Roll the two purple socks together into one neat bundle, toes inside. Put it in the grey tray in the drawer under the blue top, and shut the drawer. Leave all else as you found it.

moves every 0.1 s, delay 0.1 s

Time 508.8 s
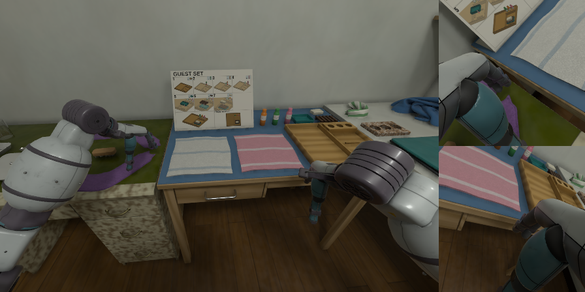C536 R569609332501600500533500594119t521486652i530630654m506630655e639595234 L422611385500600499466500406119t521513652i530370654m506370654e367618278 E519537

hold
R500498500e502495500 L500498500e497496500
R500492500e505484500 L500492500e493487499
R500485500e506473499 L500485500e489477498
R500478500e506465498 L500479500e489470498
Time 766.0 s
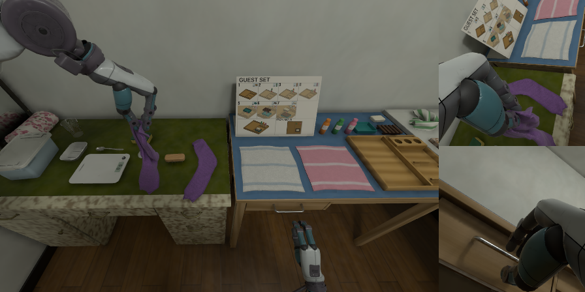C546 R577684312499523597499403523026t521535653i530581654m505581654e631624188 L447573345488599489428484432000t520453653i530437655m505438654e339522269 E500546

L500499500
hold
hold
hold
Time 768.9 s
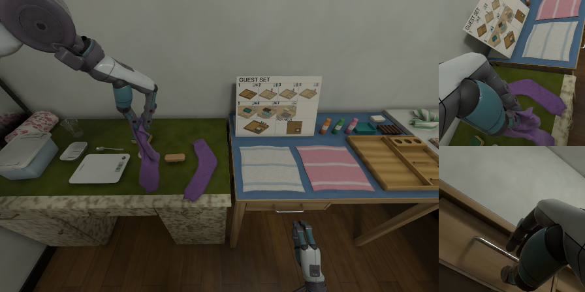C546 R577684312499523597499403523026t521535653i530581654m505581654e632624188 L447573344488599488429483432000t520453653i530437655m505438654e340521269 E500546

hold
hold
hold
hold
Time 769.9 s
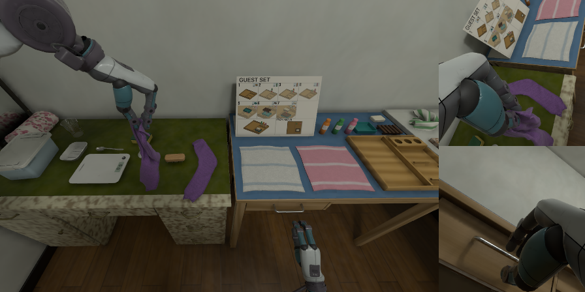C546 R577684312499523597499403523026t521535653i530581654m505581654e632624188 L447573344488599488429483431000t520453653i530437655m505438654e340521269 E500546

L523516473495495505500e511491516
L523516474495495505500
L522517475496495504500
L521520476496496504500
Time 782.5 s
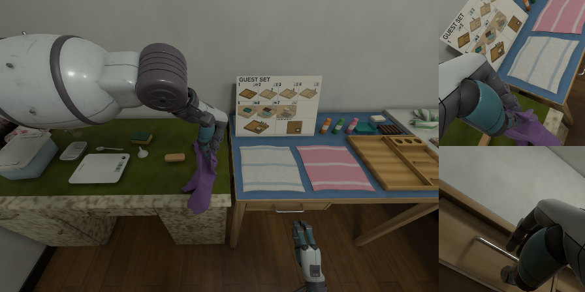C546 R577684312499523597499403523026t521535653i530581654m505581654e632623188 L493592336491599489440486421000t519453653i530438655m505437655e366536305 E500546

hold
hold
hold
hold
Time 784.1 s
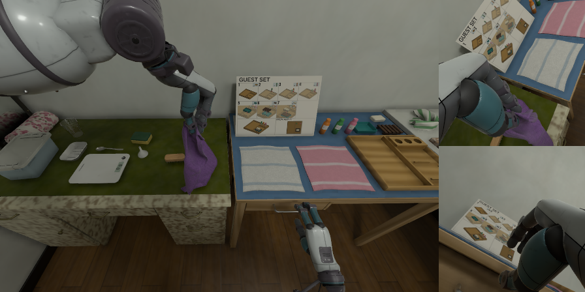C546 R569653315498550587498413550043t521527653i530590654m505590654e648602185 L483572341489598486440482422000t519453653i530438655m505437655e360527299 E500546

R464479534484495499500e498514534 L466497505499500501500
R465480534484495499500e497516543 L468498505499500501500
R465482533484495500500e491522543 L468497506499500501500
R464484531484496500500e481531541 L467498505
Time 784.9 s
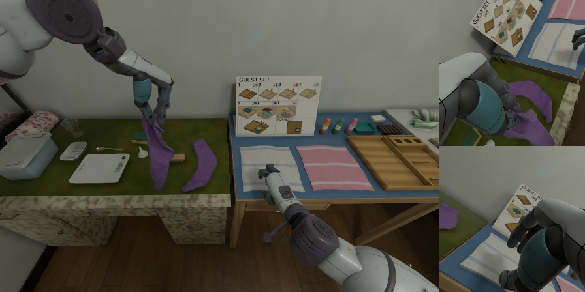C546 R539640337493583556489444582043t521526653i530590654m505590654e637623214 L456570345488598484440479422000t519453653i530438655m505437655e346528281 E500546

R451498507487499498500e456530551 L470501504
R451499505488500498500e452528548 L470501504
R451499505488500498500 L470501504
R451499505487500498500 L470501504
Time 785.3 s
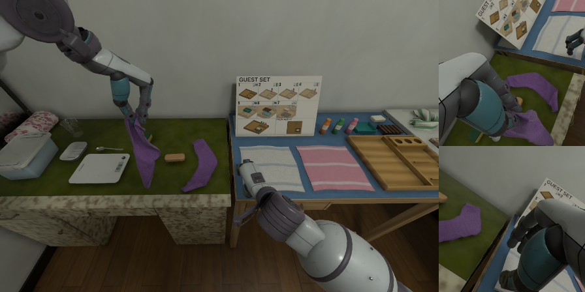C546 R520640340494592540487460591043t521526653i530590654m505590654e619635235 L443570347488598484441479422000t519453653i530438655m505437655e340530272 E500546

R451500505487500499500 L470501504
R451499505487499499500e444513542 L470501504
R452499504488499498500e445508541 L471501503
R452499505488500498500e444505538 L471501503
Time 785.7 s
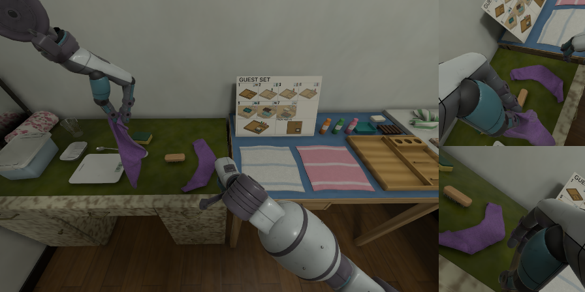C546 R500640341496597523486477596043t521526653i530590654m505590654e596643252 L431570348488598484440479422000t519453653i530438655m505437655e336532264 E500546

R463500503491500498500 L478501503
R481500502495500499500 L489500502
R497500500
L502499499500500501500
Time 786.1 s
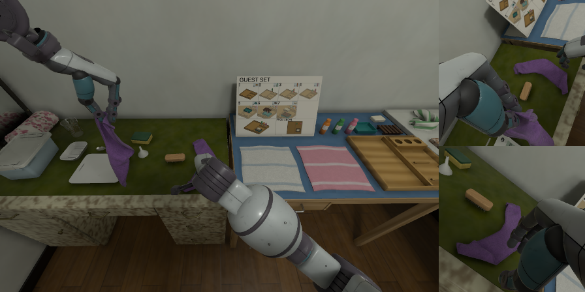C546 R486641342499599510485490598043t521526653i530590654m505590654e580644263 L423571350488598484440480422000t519453653i530438655m505437655e335533259 E500546

hold
hold
hold
hold
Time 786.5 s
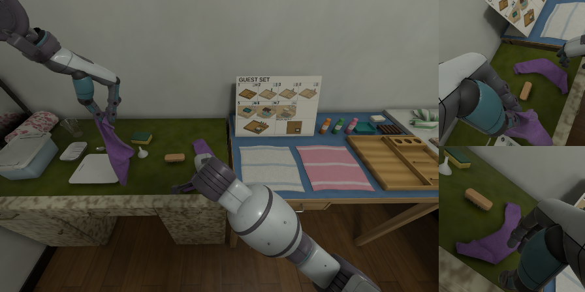C546 R486640342499599510486490598043t521526653i530590654m505590654e579644263 L422571349487598484441479422000t519453653i530438655m505437655e334533259 E500546

hold
hold
hold
hold
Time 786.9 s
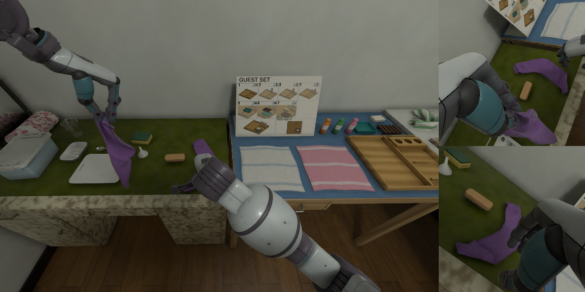C546 R486640342499599510486489598043t521526653i530590654m505590654e579644263 L422571349487598484441479422000t519453653i530438655m505437655e334533259 E500546

hold
hold
hold
hold
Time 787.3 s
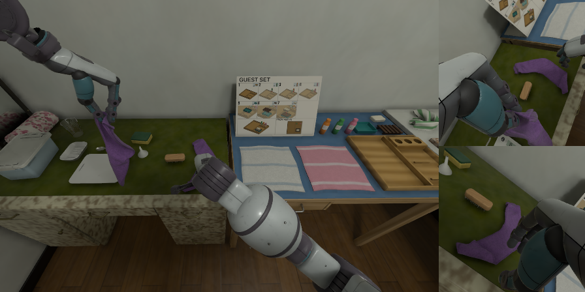C546 R486640342499599510486489598043t521526653i530590654m505590654e579644263 L422571349487598484441479422000t519453653i530438655m505437655e334533259 E500546

hold
hold
hold
hold
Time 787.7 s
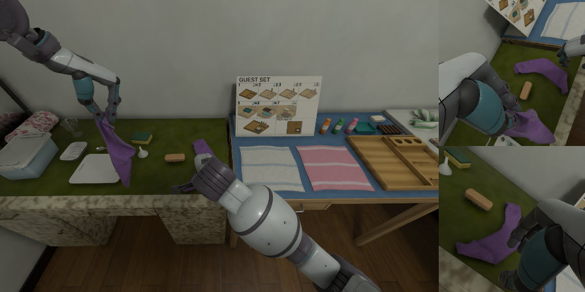C546 R486640342499599510486489598043t521526653i530590654m505590654e579644263 L422571349487598484441479422000t519453653i530438655m505437655e334533259 E500546

hold
hold
hold
hold
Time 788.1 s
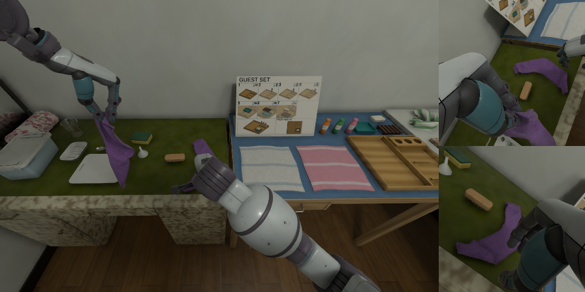C546 R486640342499599510486489598043t521526653i530590654m505590654e579644263 L422571349487598484441479422000t519453653i530438655m505437655e334533259 E500546

hold
hold
hold
hold
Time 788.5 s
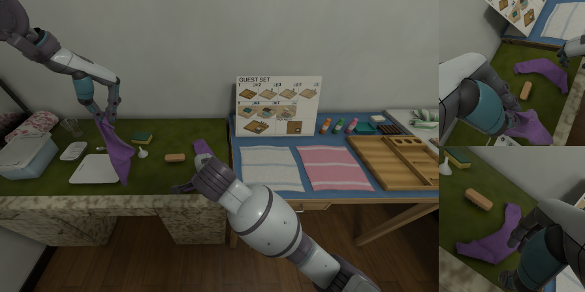C546 R486640342499599510486489598043t521526653i530590654m505590654e579644263 L422571349487598484441479422000t519453653i530438655m505437655e334533259 E500546

hold
hold
hold
hold
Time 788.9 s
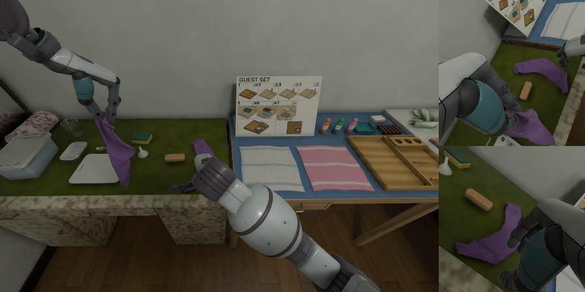C546 R486640342499599510486489598043t521526653i530590654m505590654e579644263 L422571349487598484441479422000t519453653i530438655m505437655e334533259 E500546

hold
hold
hold
hold
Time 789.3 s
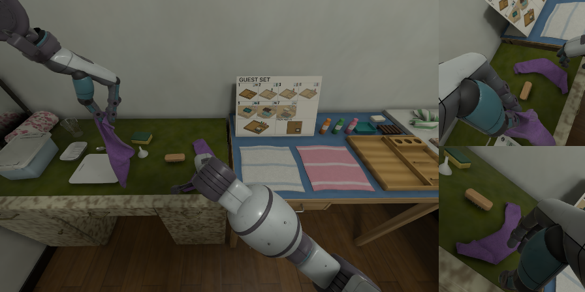C546 R486640342499599510486489598043t521526653i530590654m505590654e579644263 L422571349487598484441479422000t519453653i530438655m505437655e334533259 E500546

hold
hold
hold
hold
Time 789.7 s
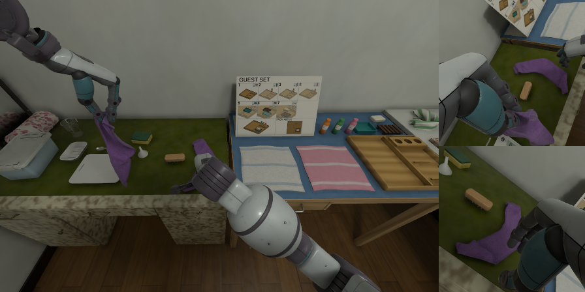C546 R486640342499599510486489598043t521526653i530590654m505590654e579644263 L422571349487598484441479422000t519453653i530438655m505437655e334533259 E500546

hold
hold
hold
hold
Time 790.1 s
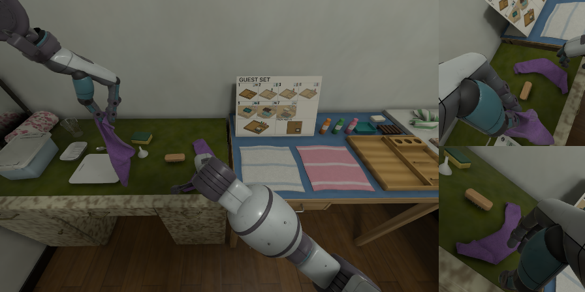C546 R486640342499599510486489598043t521526653i530590654m505590654e579644263 L422571349487598484441479422000t519453653i530438655m505437655e334533259 E500546

hold
hold
hold
hold
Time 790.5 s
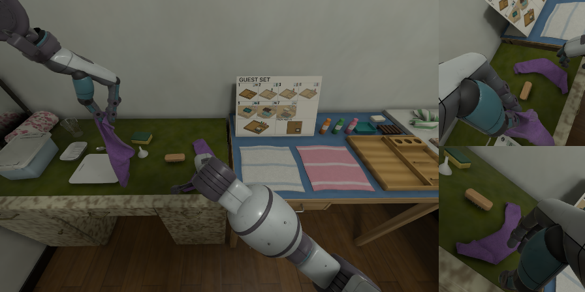C546 R486640342499599510486489598043t521526653i530590654m505590654e579644263 L422571349487598484441479422000t519453653i530438655m505437655e334533259 E500546

hold
hold
hold
hold
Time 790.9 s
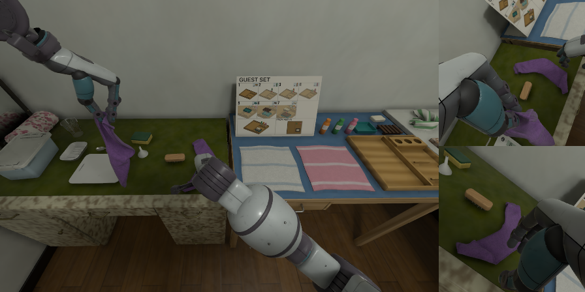C546 R486640342499599510486489598043t521526653i530590654m505590654e579644263 L422571349487598484441479422000t519453653i530438655m505437655e334533259 E500546

hold
hold
hold
R495505510498500500500t500502500i500499500m500499500
R489509520497501500500t500506500i500495500m500496500
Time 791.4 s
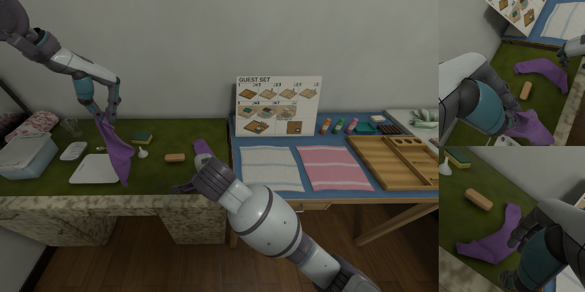C546 R486640342499599510486489598043t521526653i530590654m505590654e579644263 L422571349487598484441479422000t519453653i530438655m505437655e334533259 E500546

R485512526496501500500t500509500i500492500m500492500 L500500501
R484512525496501500500t500511500i500490500m500490500
R485512525496501500500t500510500i500489500m500489500e484494518
R486511524496501500500t500502500i500498500m501500500e491489524
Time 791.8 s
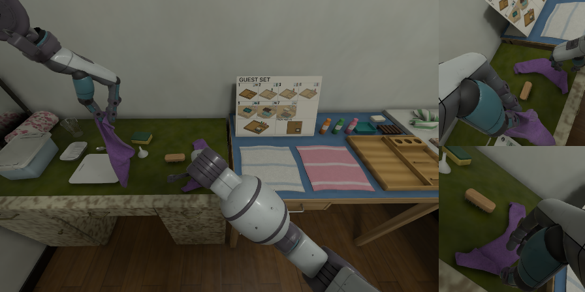C546 R481645351499600505487495599027t521535653i530582655m505583654e572644268 L422571349487598484441479422000t519453653i530438655m505437655e334533259 E500546

R486511525496500500500t501512497i500492498m501496499e496484528
R486512524496500500500t499500500i500498500m500498500e493487523
R488514521497501500500t500501500i500497500e490493514
R491517515498501500500i500502501m500501501
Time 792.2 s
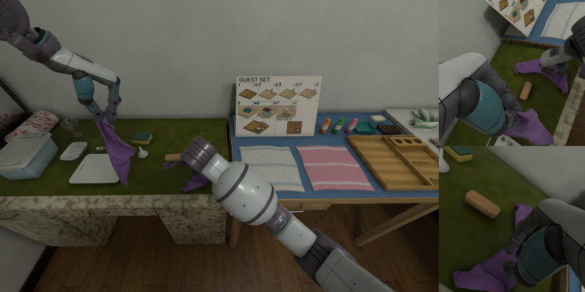C546 R476650361500600499488501599011t522544652i530574654m506577654e569638278 L422570349487598484441479422000t519453653i530438655m505437655e334533259 E500546

R494518509t501511497i500493498m500497499
R498518504t500499500i500499500m500499500
R500519501t500502500i500498500
R501518500t501506498i500495498m500497499
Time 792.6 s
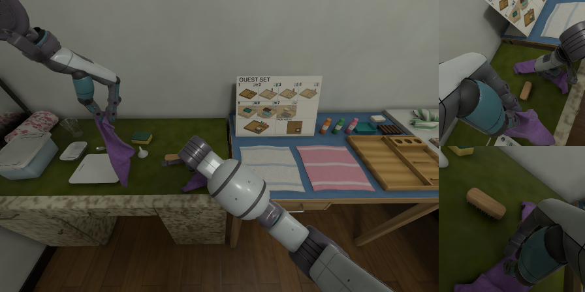C546 R473657365500600496489504599005t522547651i530571653m506575654e566638279 L422570349487598484441479422000t519453653i530438655m505437655e334533259 E500546

R500512500t500497501i500501500m500501500
Ri500503501m500499500
hold
hold
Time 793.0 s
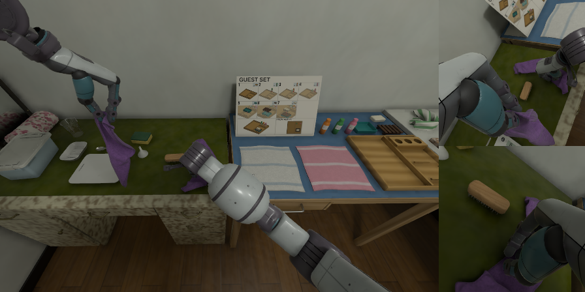C546 R473662366500600497489503599008t522544652i530572654m506575654e566639277 L422570349487598484441479422000t519453653i530438655m505437655e334533259 E500546

hold
hold
R499500500
hold
hold
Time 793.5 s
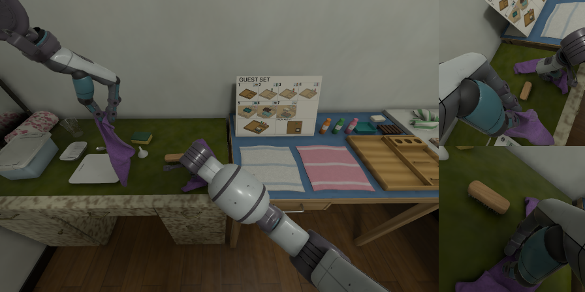C546 R473662366500600497489503599012t521542653i530574655m506574654e566640277 L422570349487598484441479422000t519453653i530438655m505437655e334533259 E500546

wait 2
R500502499
R500505499499500499500
R500505499
R500503500
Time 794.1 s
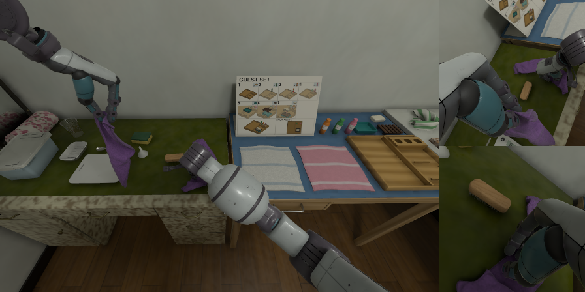C546 R473663365501600496489504599012t521542653i530574655m506574654e566640277 L422570349487598484441479422000t519453653i530438655m505437655e334533259 E500546

R500502500
R500502500
R500502500m500501501
Rt500498500i500503500m500503501
R500502498t500494500i500506500m500508501
R500502497t500491500i500509500m500513501
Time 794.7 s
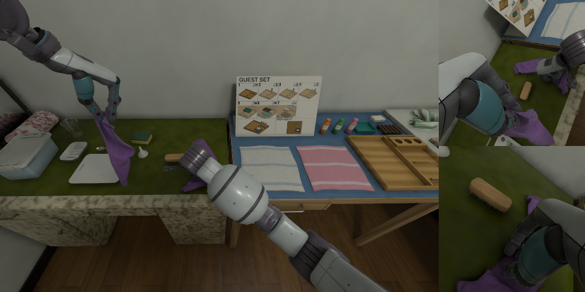C546 R473663365501600496489504599012t521541653i530574655m506574654e566640277 L422570349487598484441479422000t519453653i530438655m505437655e334533259 E500546

R501502497t500489500i500512500m500517501
R501502497t500487500i500515500m500520501
R501502497t500486500i500517499m500521500
R500502497t500488500i500518499m500522500
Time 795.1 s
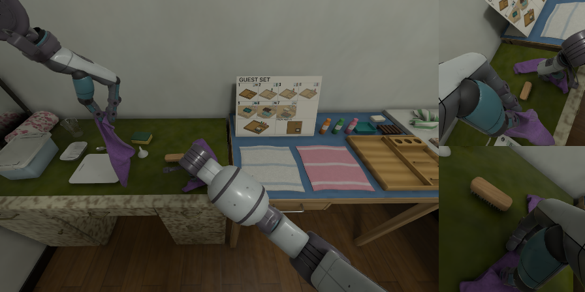C546 R473663364501600496489504599037t521530653i530587654m506588653e566640277 L422570349487598484441479422000t519453653i530438655m505437655e334533259 E500546

R500502497t500489501i500514500m500522500
R501501497t500490501m500520500
R501502497t500489500i500505501m500519499
R501502497t500489499i500506500m500516499
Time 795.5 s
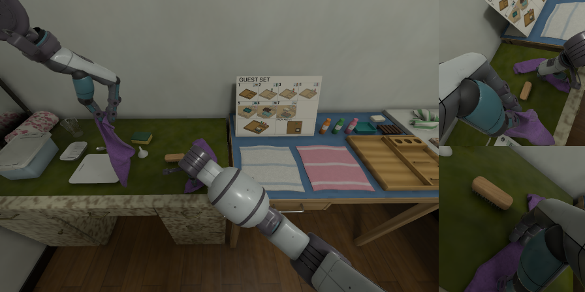C546 R473663363501600497489503599072t521516654i530605654m506611653e566641276 L422570349487598484441479422000t519453653i530438655m505437655e334533259 E500546

R500501496t500488499i500508500m500514499
R500501497t500488500i500512500m500512500
R500501497i500508500
R501501497i500504500m500502501
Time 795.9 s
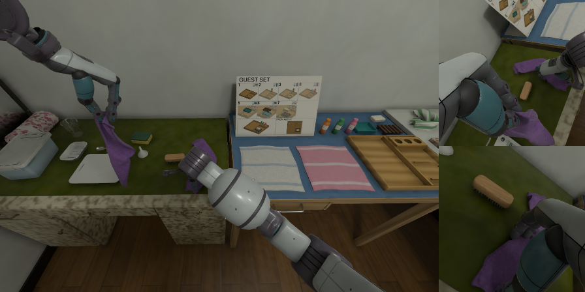C546 R473663361501600497489503599100t521502653i530615654m506629652e567641275 L422570349487598484441479422000t519453653i530438655m505437655e334533259 E500546

R500502496m500497502
R500501497t500505501i500497501
R500501496t501512501i500492501m500491503
R501502496t501519501i500488501m500488502
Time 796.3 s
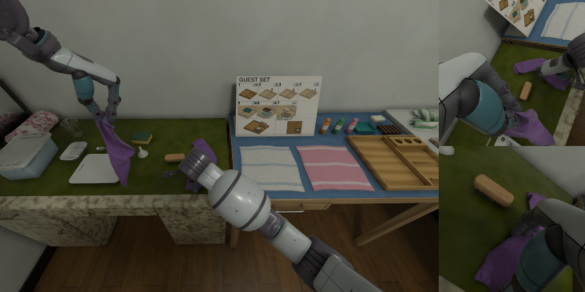C546 R473663360501600497489503599107t521498653i530618655m506632653e567641274 L422570349487598484441479422000t519453653i530438655m505437655e334533259 E500546

R500502496t501520500i500487501m500488502
R500503496t500512500i500492500m500489501
R500503496t500505499i500495499m500490500
R501502496t500500499i500497499m500491500
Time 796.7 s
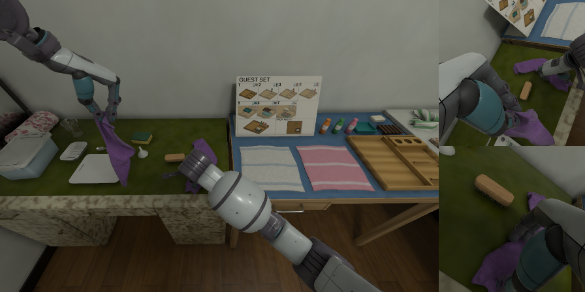C546 R473663359501600498489503599074t522519654i530604656m506622654e568642273 L422570349487598484441479422000t519453653i530438655m505437655e334533259 E500546

R501502496i500497499m500491500
R500502496m500493501
R500502496i500498500
R500502496t499499500m500496500
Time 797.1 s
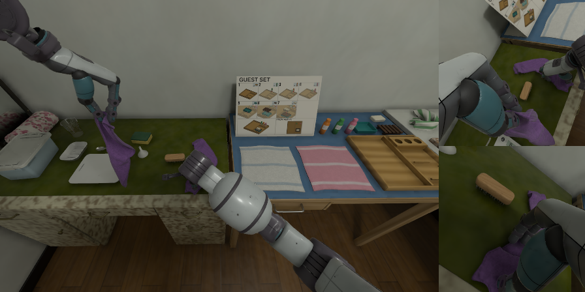C546 R474663358501600497489503599067t522519653i530601655m506613654e568642272 L422570349487598484441479422000t519453653i530438655m505437655e334533259 E500546

R501502496
R501502496m500497500
R501501496
R500501496t500499500
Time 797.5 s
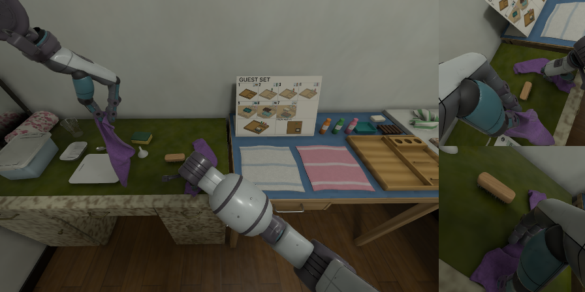C546 R474663356501600497489503599066t521519653i530600655m506610654e568643272 L422570349487598484441479422000t519453653i530438655m505437655e334533259 E500546

R500502496
R501502497
R501502498
hold
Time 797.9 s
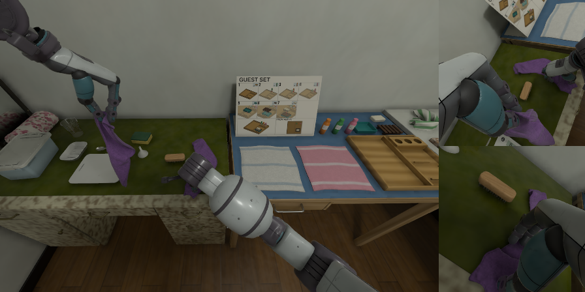C546 R474663355501600497489503599066t521518653i530600655m506610654e569643271 L422570349487598484441479422000t519453653i530438655m505437655e334533259 E500546

hold
R500501500502500501500t500499500m500498500
R500499501506501501500t500498500i500501500m500496500
R500498500510501501500t500497500i500502500m500494500
R500497499513500502500t500497500m500494500
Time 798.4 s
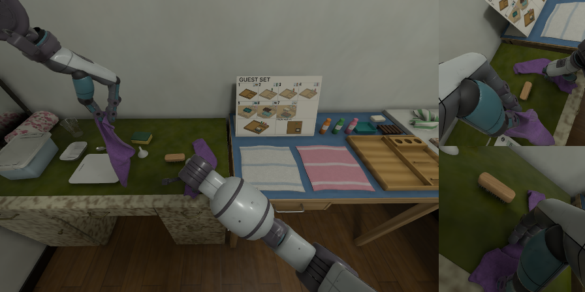C546 R474663355500600501489499599066t521517653i530600655m506608654e570643269 L422570349487598484441479422000t519453653i530438655m505437655e334533259 E500546

R500499497512500502500i500502500
R500501495t500498500
R499503494
R498504492
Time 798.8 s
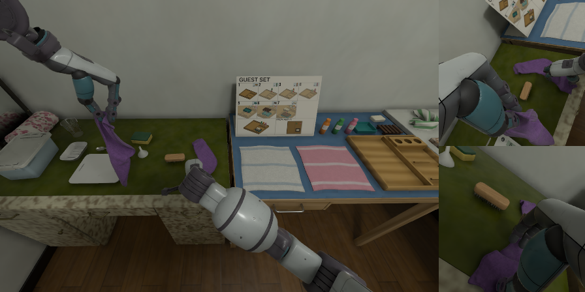C546 R474661355498599515489485598066t521516653i530602655m506602654e573645265 L422570349487598484441479422000t519453653i530438655m505437655e334533259 E500546

R498503490t501496500
R498503490
R499503491t501495500
R499503493t501495501 L500500500
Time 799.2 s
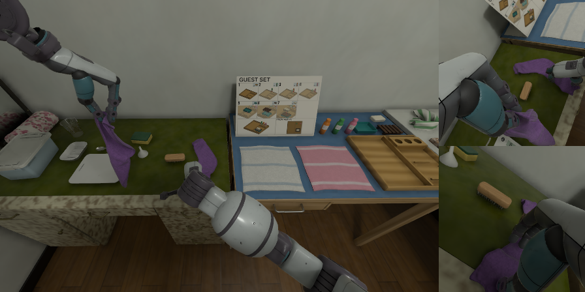C546 R473662351498599515489485598066t521516653i530602655m506602654e573646263 L422571349487598484441479422000t519453653i530438655m505437655e334533259 E500546

R499503495t501495501
hold
Rt502495500
hold
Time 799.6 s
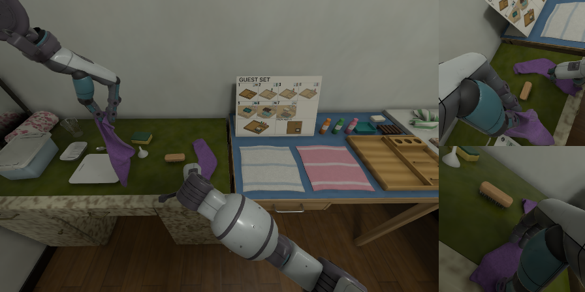C546 R473661349498599514489485598067t521515653i530602655m506602654e572647262 L422570349487598484441479422000t519453653i530438655m505437655e334533259 E500546

Rt502495500
R500499500500500500500t501499500i500498500m500499500
R500491500t500504500i500495500m500495500
R501482500501500500500t499509500i500492500m500492500
R507476498501498500500t499512500i500490500m500489500
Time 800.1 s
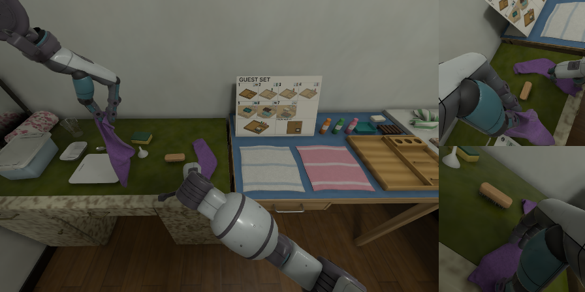C546 R473659349498599514489486598064t522515653i530599655m506599654e572647262 L422571349487598484441479422000t519453653i530438655m505437655e334533259 E500546

R517475496500495499500t500511500i500495500m500494500
R530478493500491499500t500503500i500495500m500496500e538489503
R541481491500488500500t500502500i500496500m500497500e553485498
R548485490500487500500i500497499m500499500e562482493
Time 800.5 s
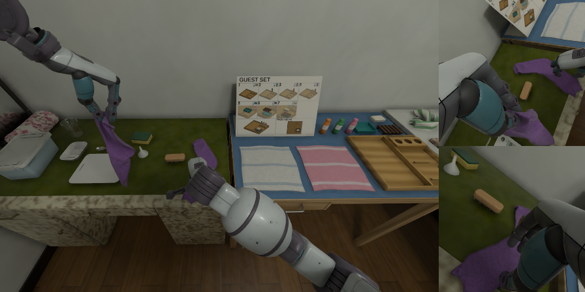C546 R481650347498599515480485597045t521526653i530591655m506591654e579644264 L422571349487598484441479422000t519453653i530438655m505437655e334533259 E500546

R549486489499486500500t501511498i500493498m500496499
R548489490499485500500t500502500i500499500m500499500
R548491492499485500500t500505499i500497500m500498500
R548496494499485500500t499496501i500503501m500500501
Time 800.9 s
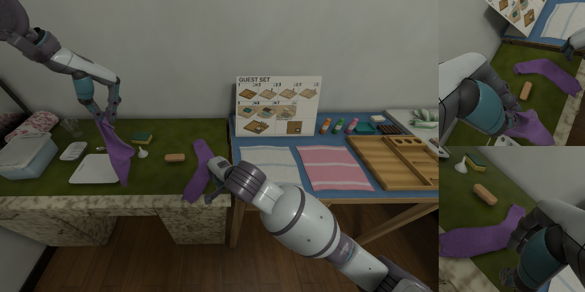C546 R500645343495599514462485591036t522531653i530586654m506588654e604636260 L422571349487598484441479422000t519453653i530438655m505437655e334533259 E500546

R547499496500485500500e563461484
R547501497500484500500
R545500497499485501500t500499500
R529500498499491501500
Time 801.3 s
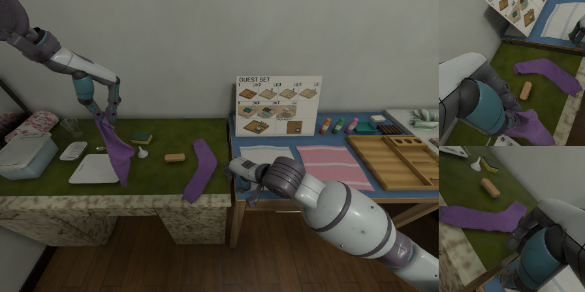C546 R519644341493599513443486581040t521528653i530588654m506588655e629621253 L422571349487598484441479422000t519453653i530438655m505437655e334533259 E500546

R512500499
hold
hold
R500500501
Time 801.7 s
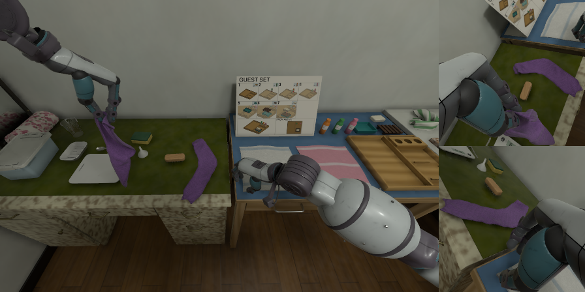C546 R524644340492599512439486578040t521528653i530588654m506588655e637614250 L422571349487598484441479422000t519453653i530438655m505437655e334533259 E500546

hold
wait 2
R500500500
hold
hold
